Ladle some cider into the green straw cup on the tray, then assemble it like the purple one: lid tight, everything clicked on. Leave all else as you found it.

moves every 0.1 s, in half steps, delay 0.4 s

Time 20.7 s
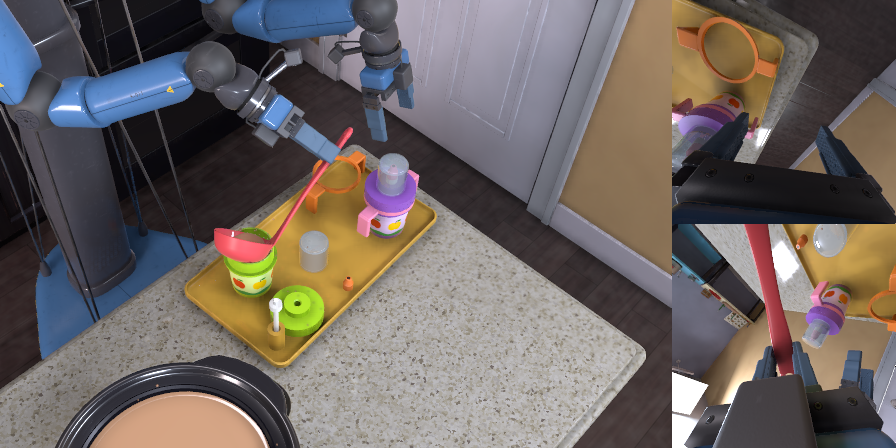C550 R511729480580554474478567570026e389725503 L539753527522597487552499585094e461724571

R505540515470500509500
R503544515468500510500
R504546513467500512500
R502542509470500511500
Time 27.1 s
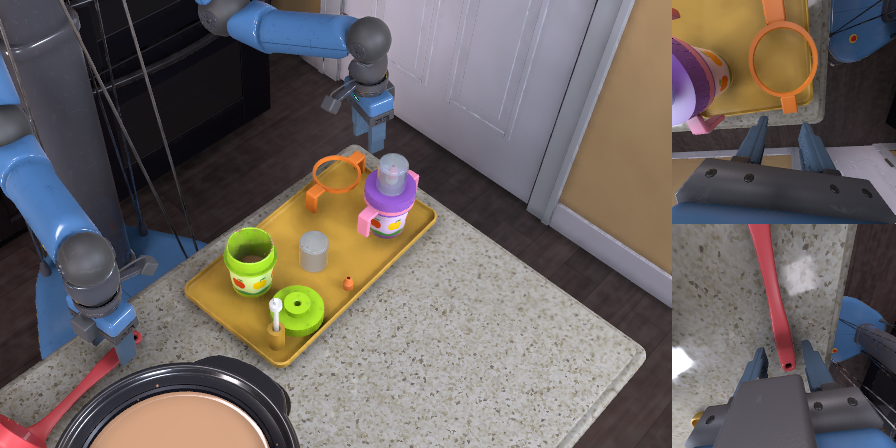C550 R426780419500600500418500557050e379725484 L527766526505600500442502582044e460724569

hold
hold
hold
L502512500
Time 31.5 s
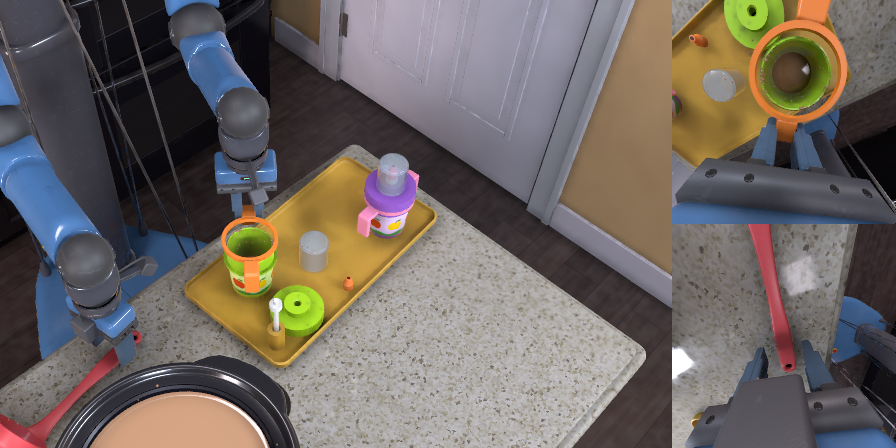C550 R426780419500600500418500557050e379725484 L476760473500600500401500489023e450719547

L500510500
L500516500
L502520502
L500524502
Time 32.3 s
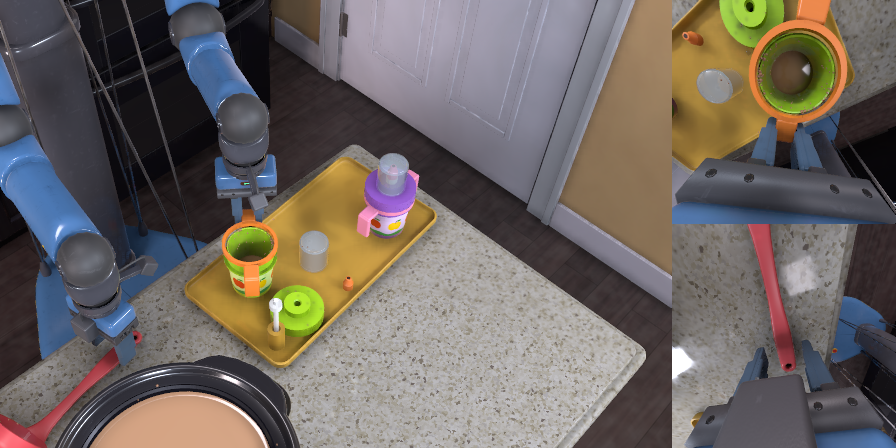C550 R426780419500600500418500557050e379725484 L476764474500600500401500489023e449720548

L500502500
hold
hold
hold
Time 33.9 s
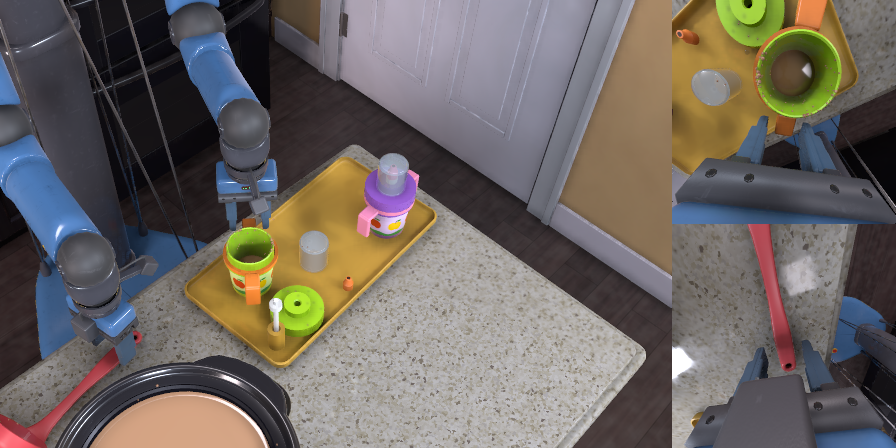C550 R426780419500600500418500557050e379725484 L476762473499600498401499489044e450720547

L567496433490500498500
L560512430492498499500
L545534431493498497500
L530554438495498495500
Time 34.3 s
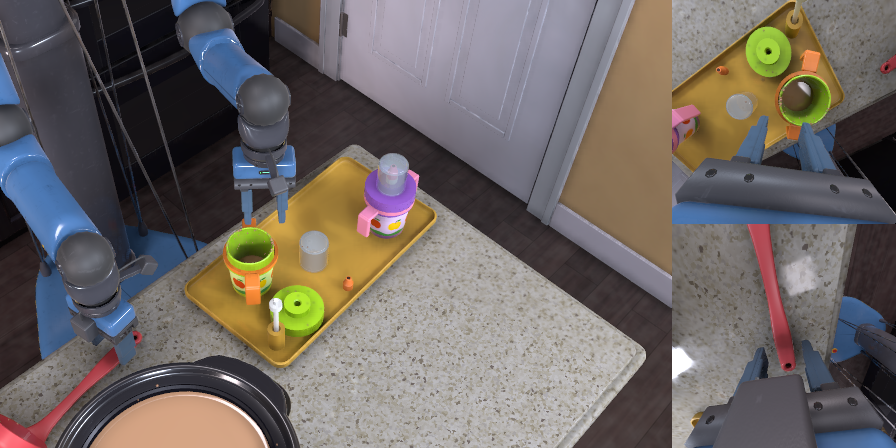C550 R426780419500600500418500557050e379725484 L487752463500599486401498489051e457715540

L511568451
L495572462
L486558477
L486536489
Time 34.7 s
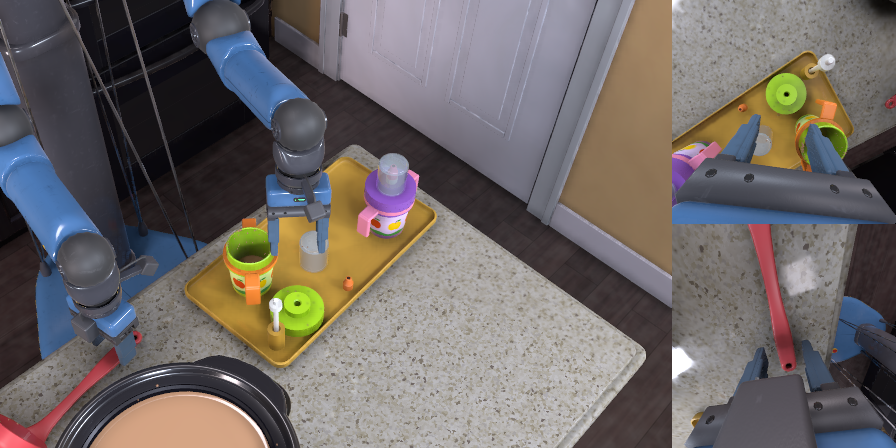C550 R426780419500600500418500557050e379725484 L499757448501598480401499489064e463705530

L493518497
L498506500498500500500
hold
hold
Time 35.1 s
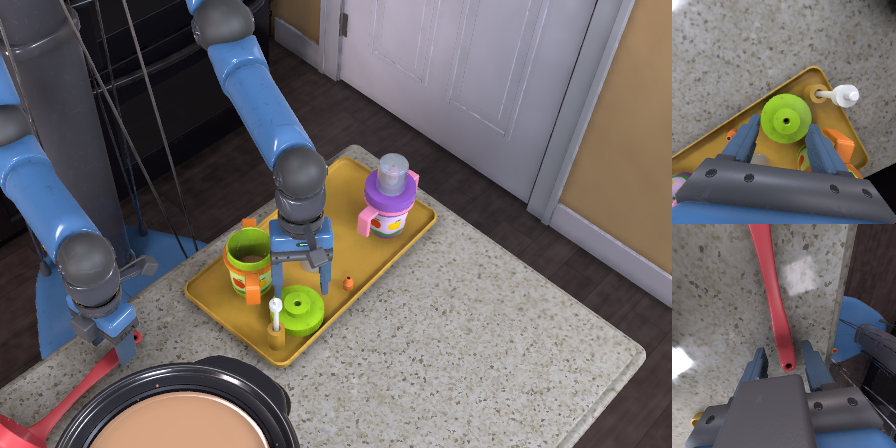C550 R426780419500600500418500557050e379725484 L499769441502598480401500488064e464700525

L500506500
L498514500
L498520500
L500524500
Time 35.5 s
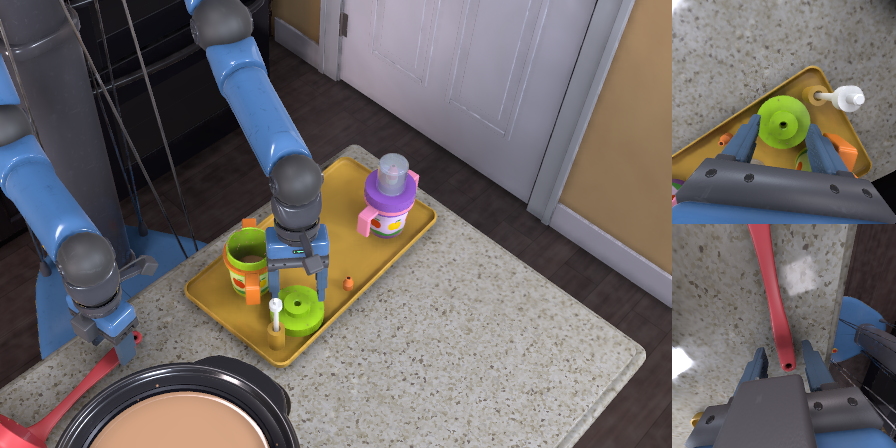C550 R426780419500600500418500557050e379725484 L498772440502598479401500488064e464700524

L500520500
L500514502
hold
hold
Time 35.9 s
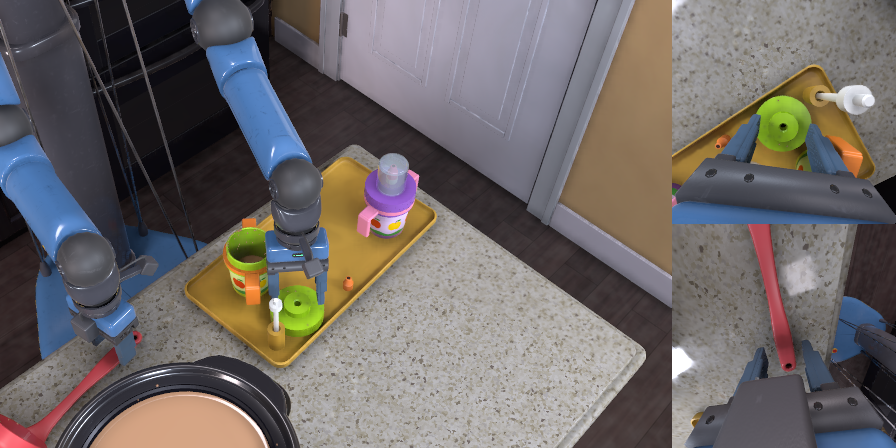C550 R426780419500600500418500557050e379725484 L498774440502598479401500488064e464700524

L500498500500498500465
L500500500
hold
hold
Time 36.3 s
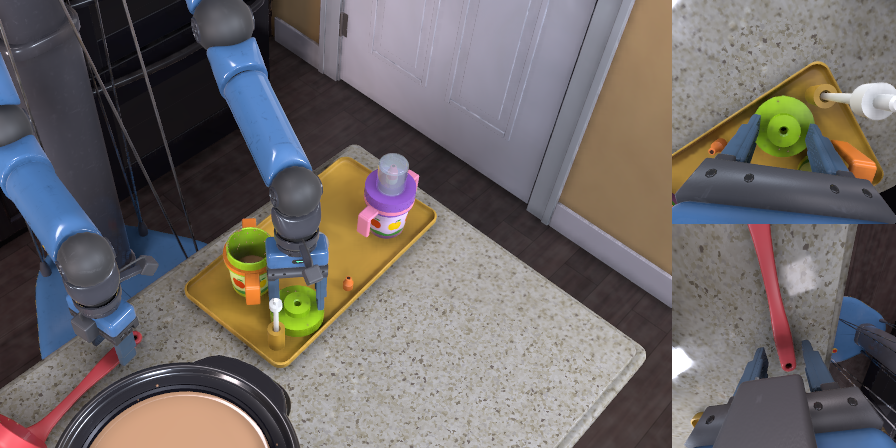C550 R426780419500600500418500557050e379725484 L498778440502598479401500488064e464698523

hold
hold
hold
hold
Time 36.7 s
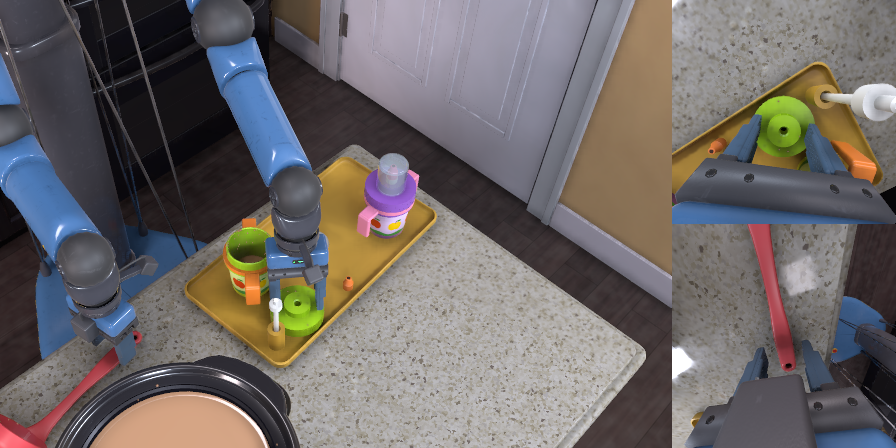C550 R426780419500600500418500557050e379725484 L498778440502598479401500487054e464698523

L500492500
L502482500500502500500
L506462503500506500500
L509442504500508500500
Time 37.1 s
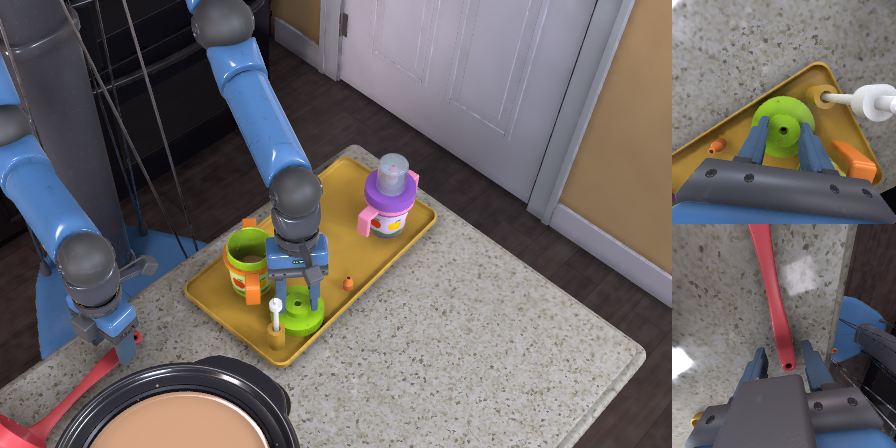C550 R426780419500600500418500557050e379725484 L498778440502598479401500487042e464698523

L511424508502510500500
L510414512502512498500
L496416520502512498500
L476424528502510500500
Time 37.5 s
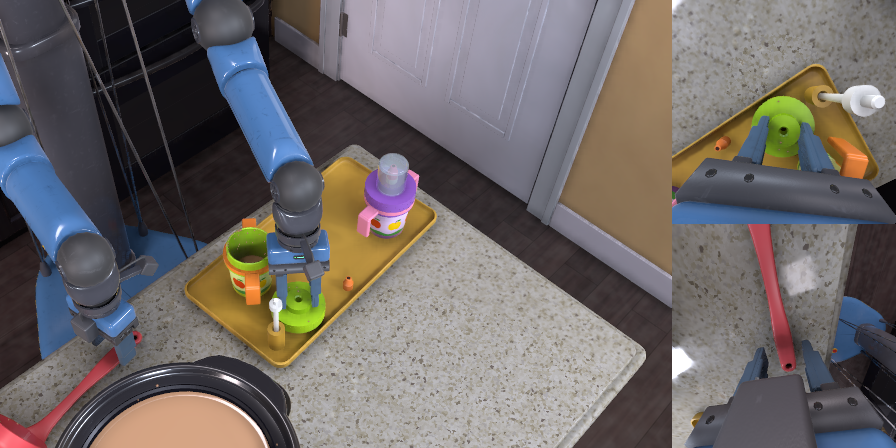C550 R426780419500600500418500557050e379725484 L498773440502598479401500489042e464700524

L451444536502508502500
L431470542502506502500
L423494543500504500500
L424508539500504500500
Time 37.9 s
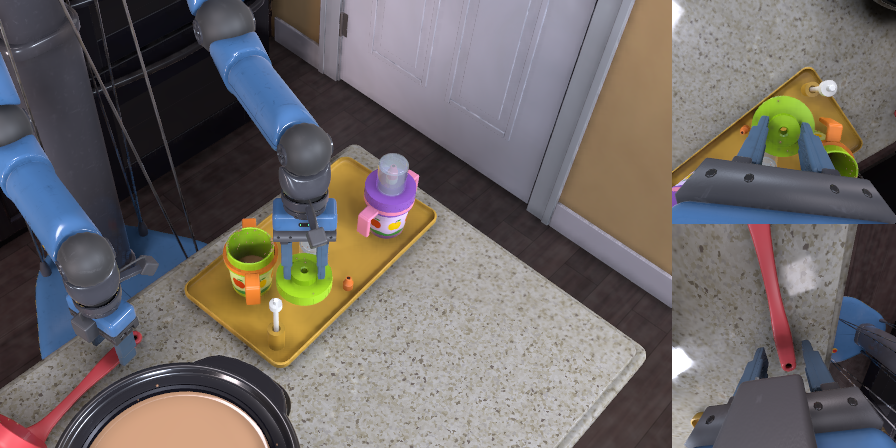C550 R426780419500600500418500557050e379725484 L500756443501598480400501498042e464703527

L444512528500504502500
L465510516
L484506507500502502500
L496502501
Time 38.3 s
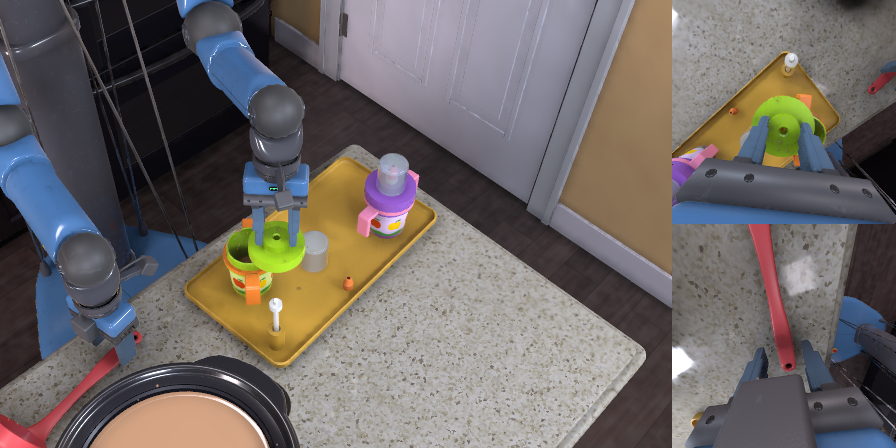C550 R426780419500600500418500557050e379725484 L484748453500598479400500503042e455713537

L500500500
hold
hold
L500506502
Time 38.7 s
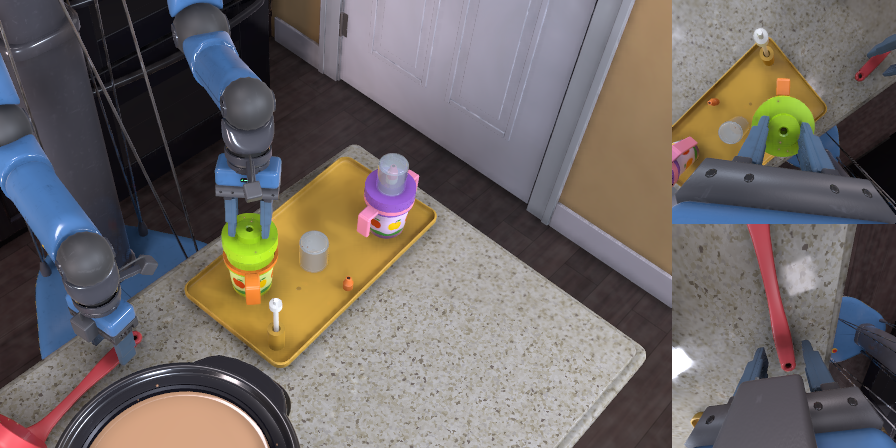C550 R426780419500600500418500557050e379725484 L478750456498598479400499505042e452716540

L500514502
L500518502
L500518502
L500518500
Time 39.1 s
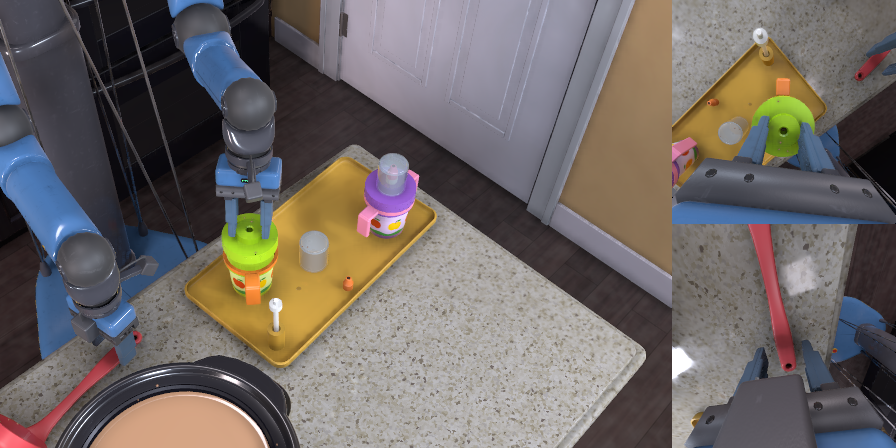C550 R426780419500600500418500557050e379725484 L478750456498598479400499505042e452716540

L500514500498504498500
L498510502500522498500
L500508502500546500500
L500510502502574500500
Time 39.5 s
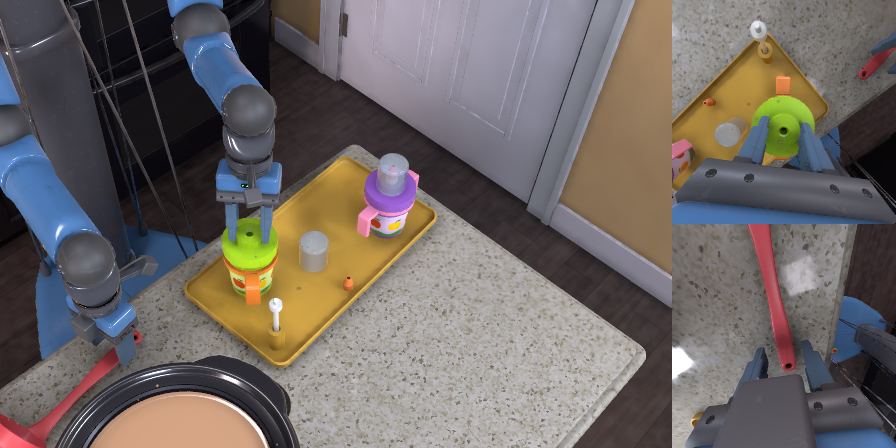C550 R426780419500600500418500557050e379725484 L478754456498598479400499505042e452716541

L500510502502596500500
L502510502500604500500
L502510502500606498500
L502510502500606498500
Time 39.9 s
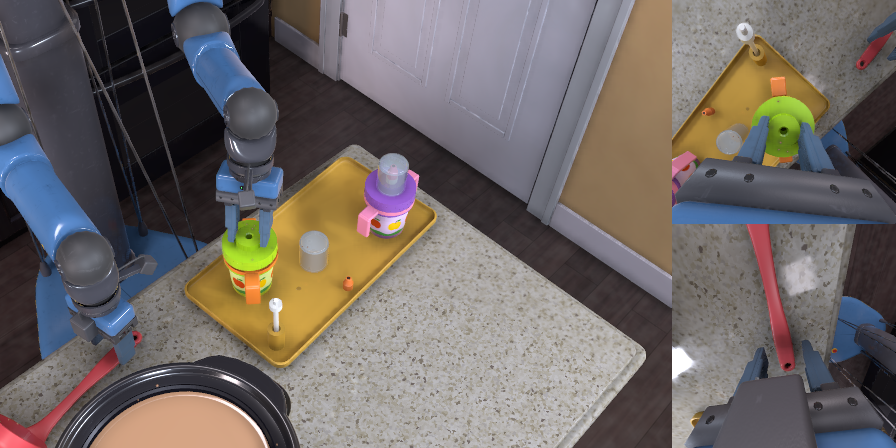C550 R425780419500600500418500557050e379725484 L477754456495598479403500522042e453716541

L504510503500606498500
R502500498 L504510503500608498500
L504510503500608498500
L504510501500606498500
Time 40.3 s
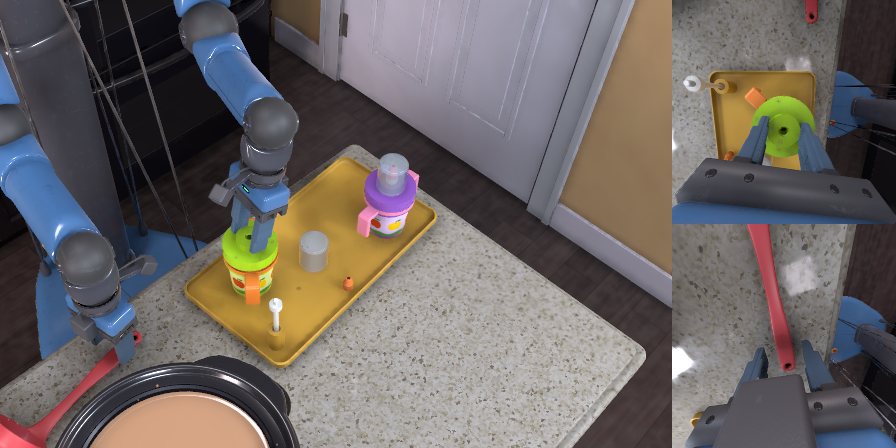C550 R425780419500600500418500557050e379725484 L477755457481598491454500589042e458710533

L504510501500606500500
L504510501500606500500
L504510501500608498500
L504510501500608498500
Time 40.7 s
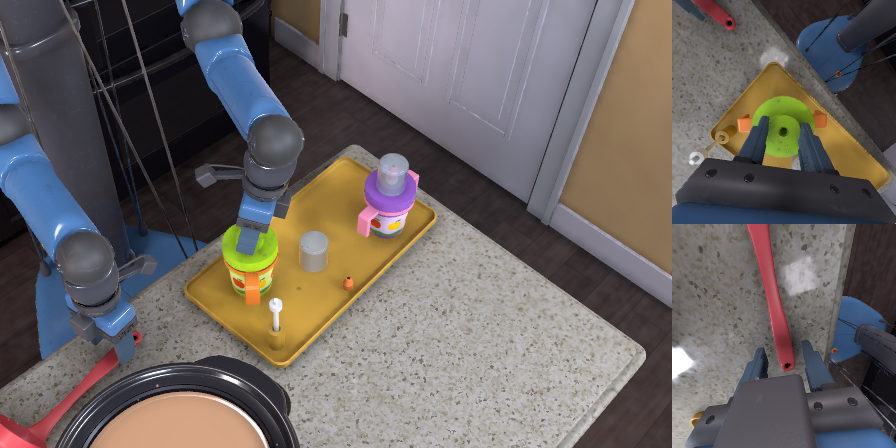C550 R425780419500600500418500557050e379725484 L477755457480598505523500597042e459705528

L504510499500606500500
L502510500500606500500
L500510500500608500500
L500510498500608498500
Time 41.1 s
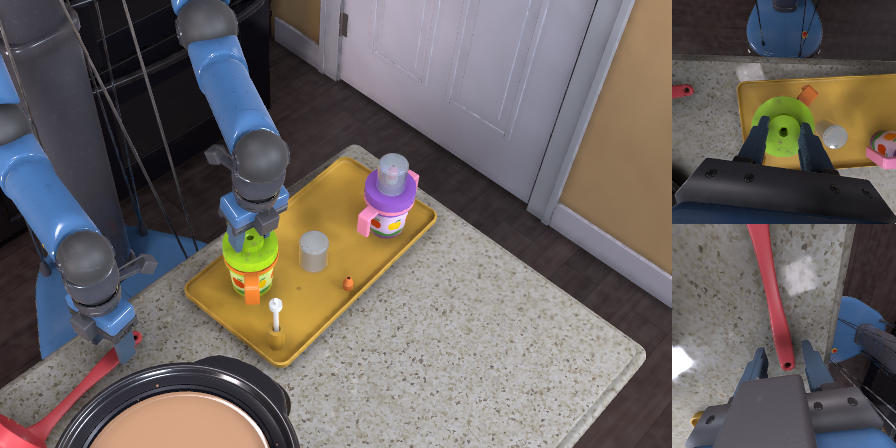C550 R425780420500600500418500557050e379725484 L477755457490598518586499550042e458700522

L500510498500606500500
L500510500500606500500
L500510502502608500500
L500510502502608500500
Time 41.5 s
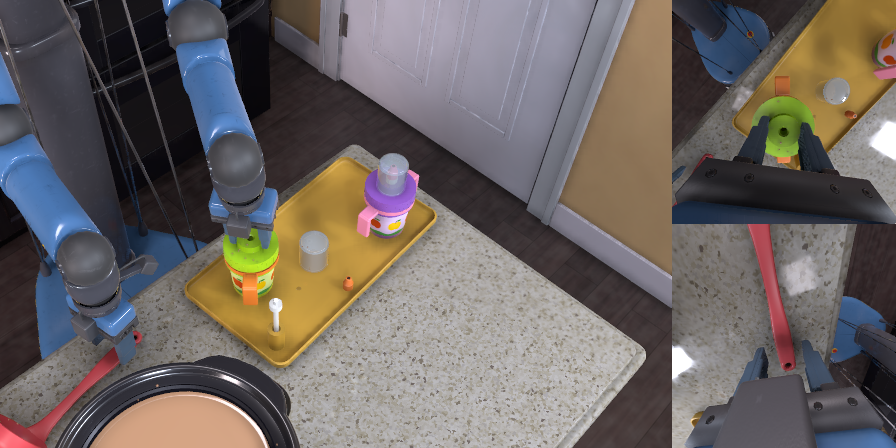C550 R426780419500600500418500557050e379725484 L478755457509598519593499462042e452703523

L499510504500606500500
L499510504500606500500
L499510504502606498500
L501510504502608498500
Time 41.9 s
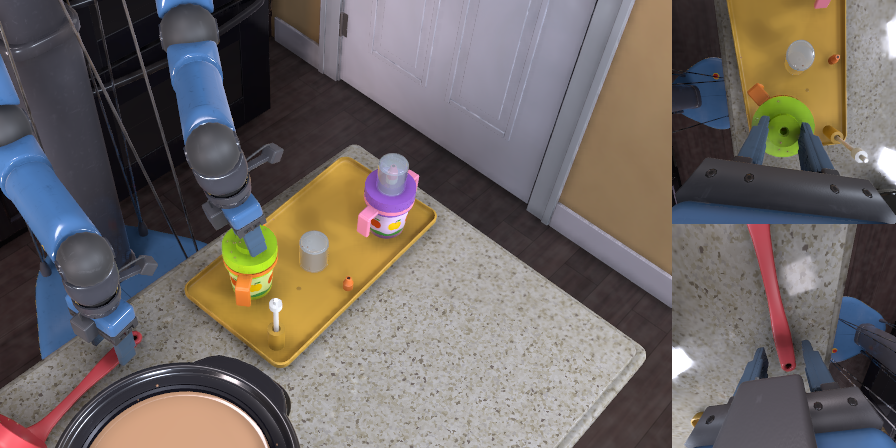C550 R425780419500600500418500557050e379725484 L478755456520598507536499407042e449710530

L501510504504604499500
L501510504504584499500
L503510505502560498500
L503510507502532498500
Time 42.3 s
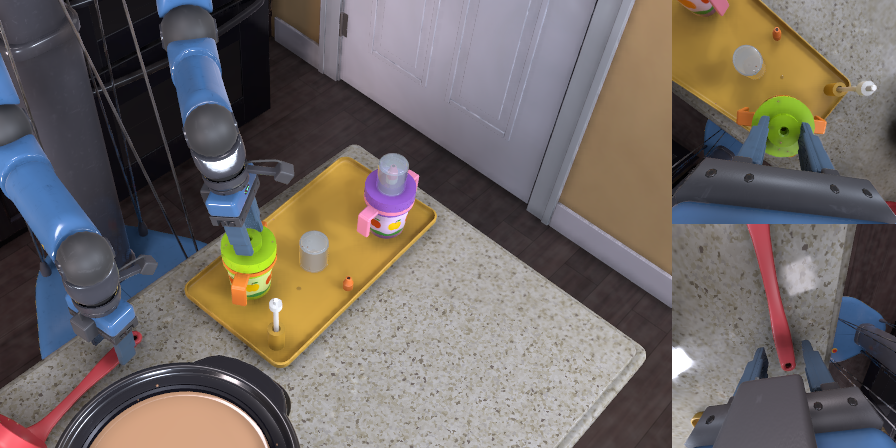C550 R425780419500600500418500557050e379725484 L478755456520598491467498406042e448715537

hold
hold
hold
L503506505
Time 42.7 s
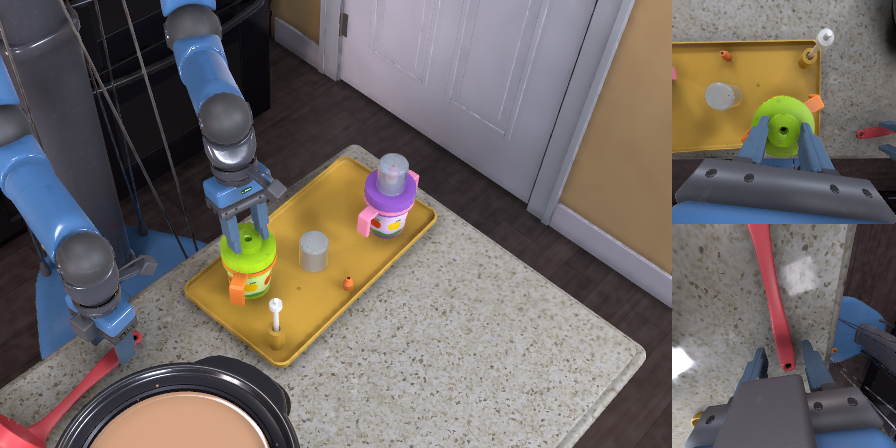C550 R425780419500600500418500557050e379725484 L477755456510598480416498446042e449717542

L503504505504502499514
L503502505
hold
hold
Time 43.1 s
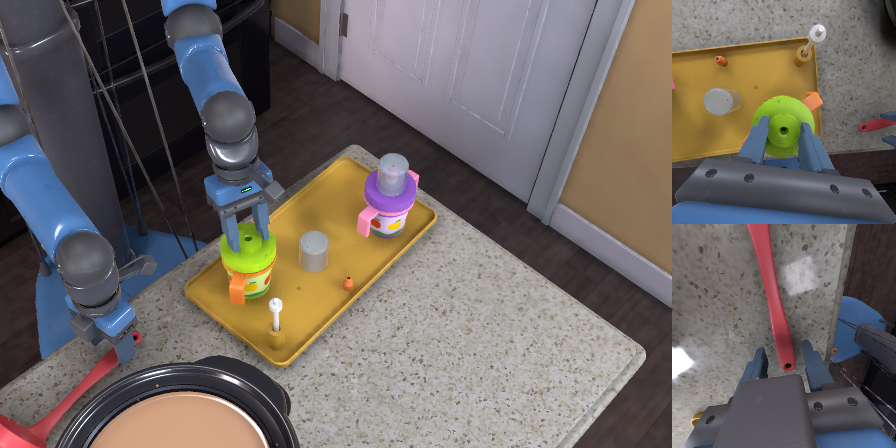C550 R425780419500600500418500557050e379725484 L477755456510597480415498447042e449717542

hold
L500498502
hold
L500500500
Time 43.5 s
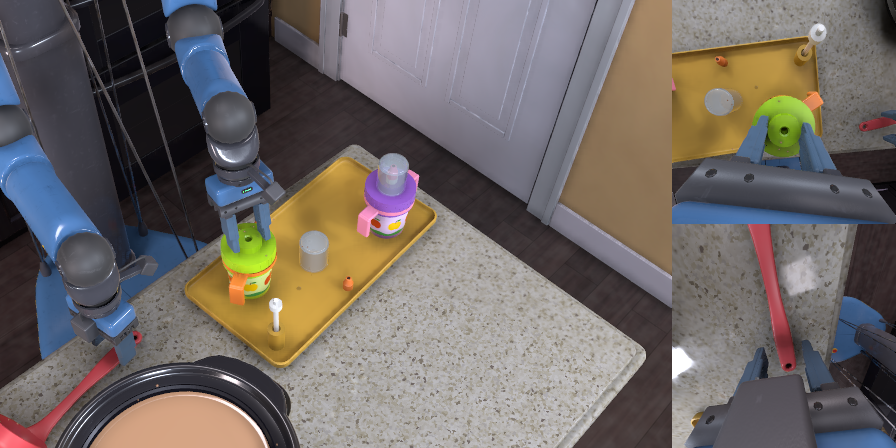C550 R426780419500600500418500557050e379725484 L478755456510598481415499448056e449717542

hold
hold
L500500500502478502500
L500500500503452505500
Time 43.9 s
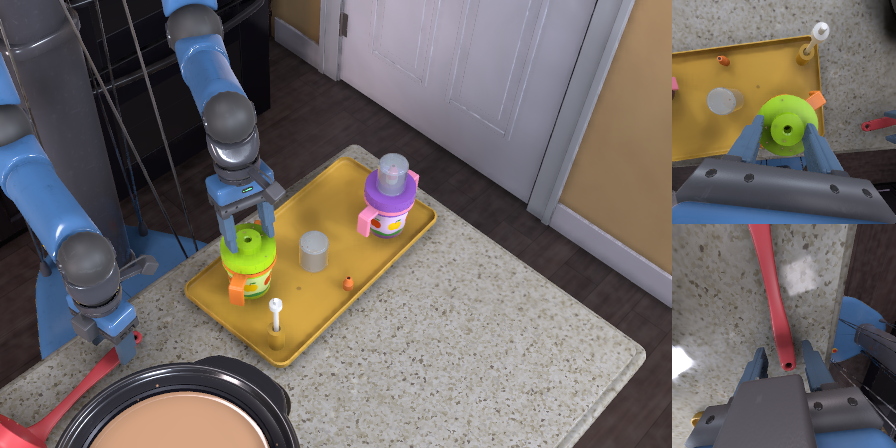C550 R426780419500600500418500557050e379725484 L478755456511598482415500448056e449717541

L498500500505426505500
L498500500507406507500
L498500500504400511500
L498500500502398511500
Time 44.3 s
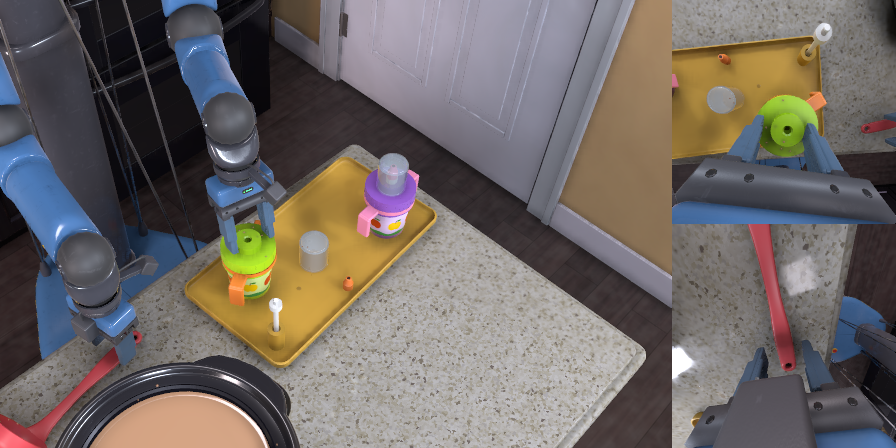C550 R426780419500600500418500557050e379725484 L478755456511598484422499438056e449716540

L500500500502398513500
L500500502500396512500
L498500502496396511500
L498500500494398509500
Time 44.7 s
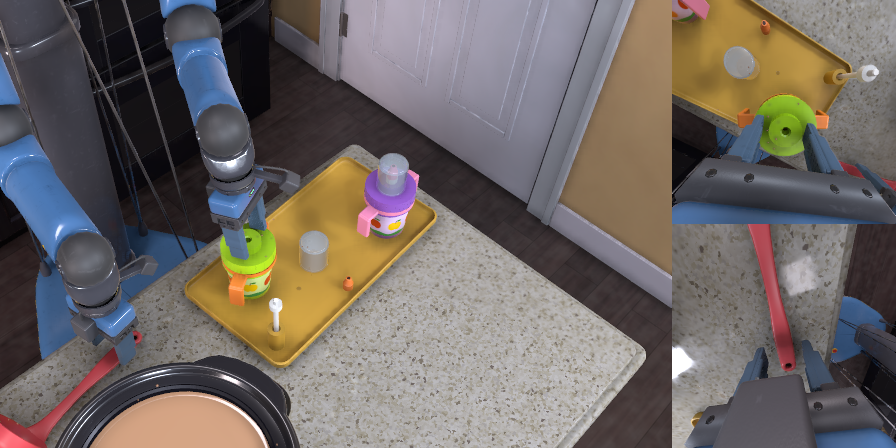C550 R426780419500600500418500557050e379725484 L477756456512599495471499404056e450713535

L498498500495398505500
L498500500497396504500
L500500500498396502500
L500498500498398500500
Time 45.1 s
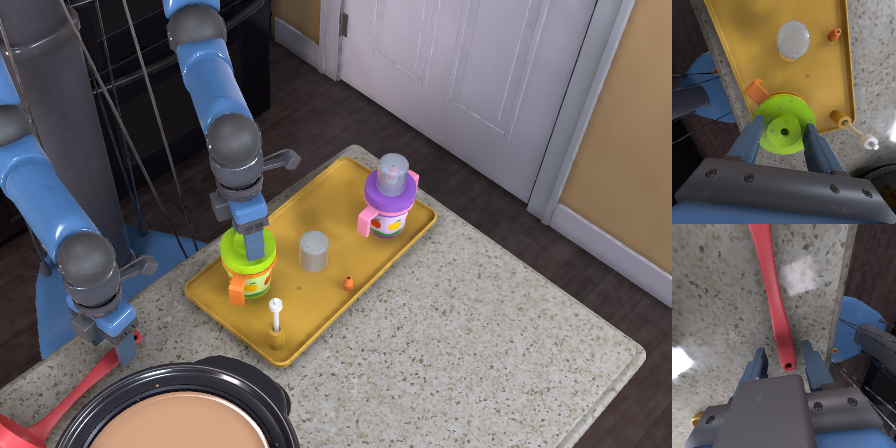C550 R426780419500600500418500557050e379725484 L477756456504600501549499413056e452710531

L500500500500398500500
L500500500500396502500
L500500500498396500500
L500500502500396500500
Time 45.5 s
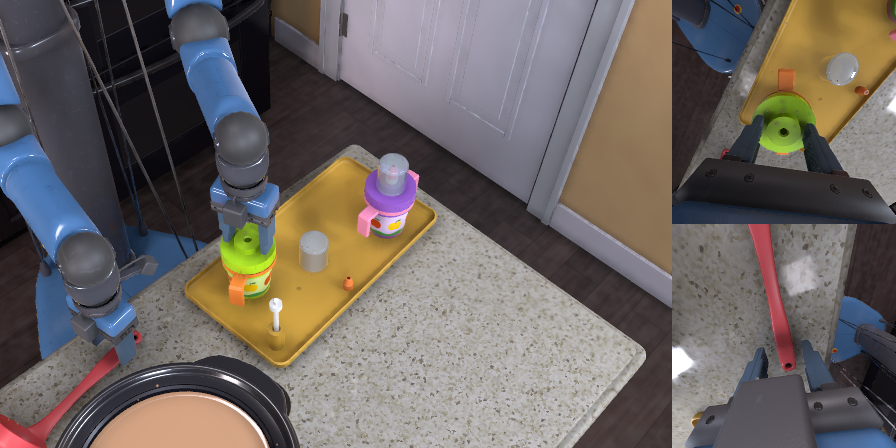C550 R426780419500600500418500557050e379725484 L477756456500600500596500473056e453710531

L500498502500396500500
L500498500500396500500
L500500500500398500500
L500500500498398500500
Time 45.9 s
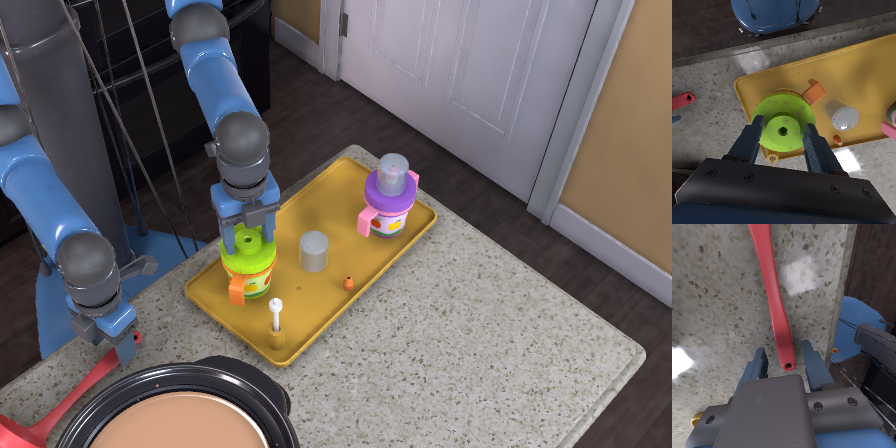C550 R426780419500600500418500557050e379725484 L477756456500600500587500550056e453710531

L500500500498396500500
L500500500500400502500
L500498500500418502500
L500498502500442500473
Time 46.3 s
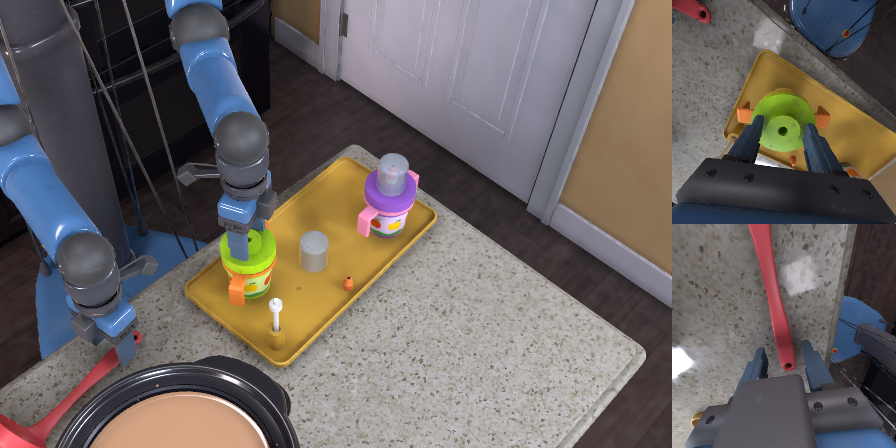C550 R426780419500600500418500557050e379725484 L477756456500600500525500597056e453710531

L500500502500470500500
hold
L500500500
L500500500500500500500
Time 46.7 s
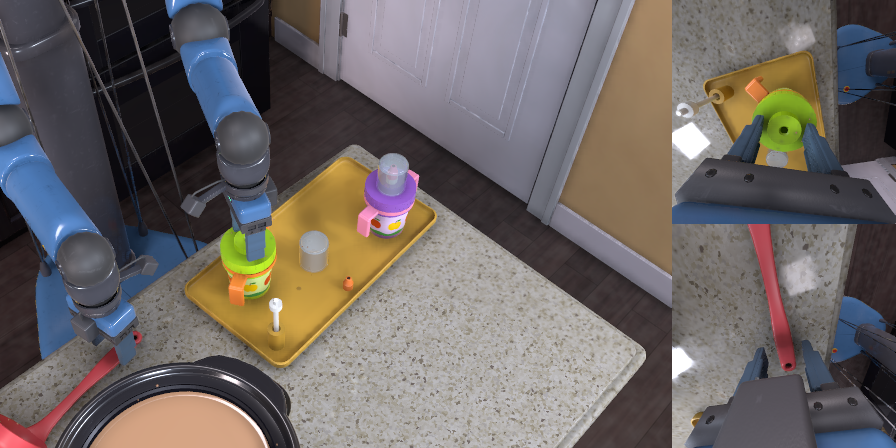C550 R426780419500600500418500557050e379725484 L477756456500600500454500589056e453710531

hold
hold
hold
L500502500500522500500
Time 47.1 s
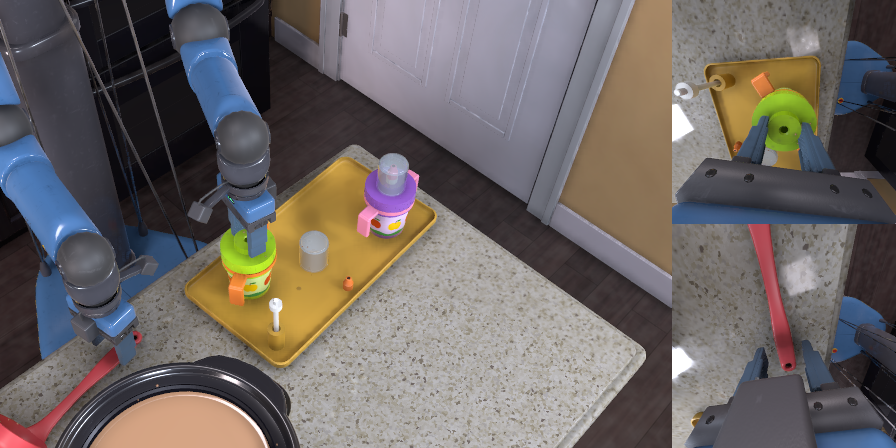C550 R426780419500600500418500557050e379725484 L477756456500600500443500582043e453710531

L500504500500550498500
L500508500500576498500
L500510500500596500500
L500510502500606500500
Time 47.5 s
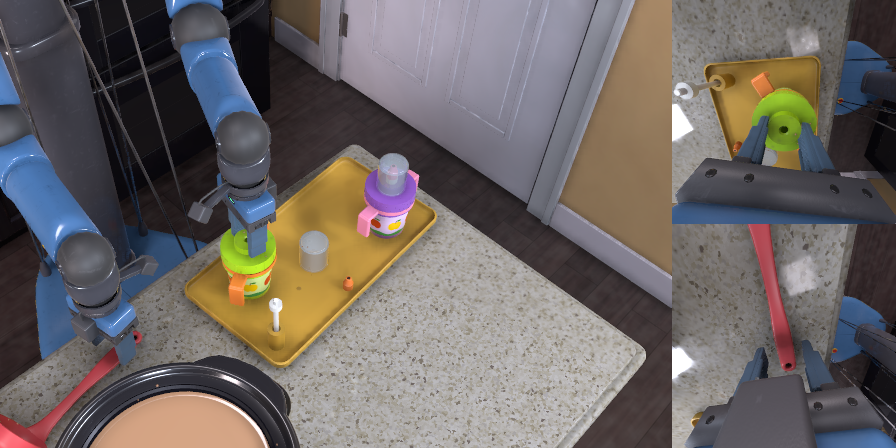C550 R426780419500600500418500557050e379725484 L477756456500600500444500583043e453710531

L500510502500608500500
L500510502500606500500
L500510502500606500500
L499512504500608500500
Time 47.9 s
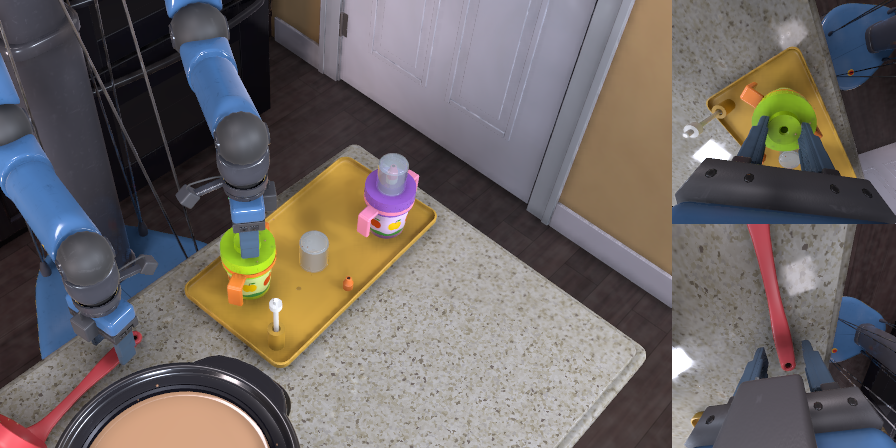C550 R425780419500600500418500557050e379725484 L477756456500600500493500600043e453709531

L499512504500608500500
L501512504500608498500
L501516504502608498500
L502520502502606498500
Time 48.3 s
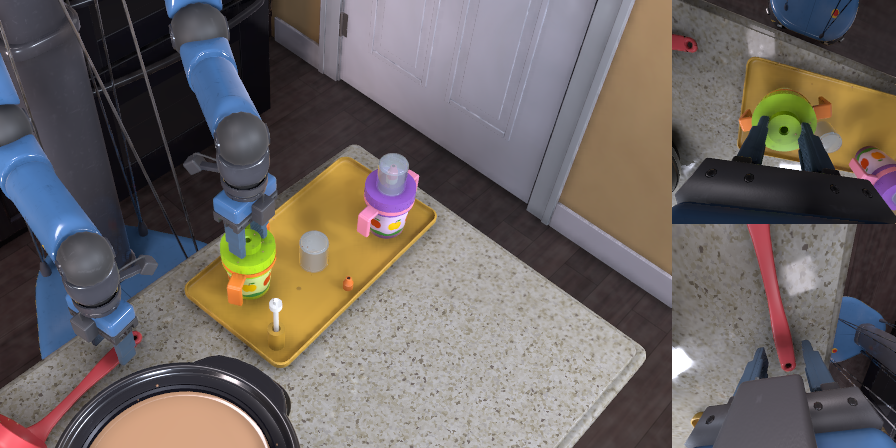C550 R425780419500600500418500557050e379725484 L477756456500600500567500574043e453709531

L503526505500606500500
L503532505500608500500
L503538505500608498500
L505544505502608498500
